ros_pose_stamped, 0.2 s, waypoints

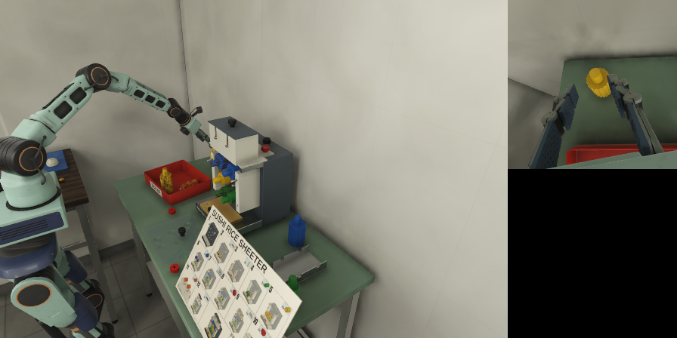R 765 318 176, 61 22 -76, 28 -96 -5, 50. Base. Camera 148 -1110 841, 47 74 -48, 84 -54 0
pose: {position: {x: 0.7654, y: 0.3184, z: 0.1761}, orientation: {x: -0.930, y: -0.124, z: -0.339, w: 0.072}}
gripper: {position: 0.0500}
base: {forward: 0.0000, left: 0.0000, turn_left: 0.000}

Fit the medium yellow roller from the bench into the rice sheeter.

pose: {position: {x: 0.7983, y: 0.3271, z: 0.1668}, orientation: {x: -0.908, y: -0.135, z: -0.391, w: 0.065}}
base: {forward: 0.0000, left: -0.0002, turn_left: 0.000}
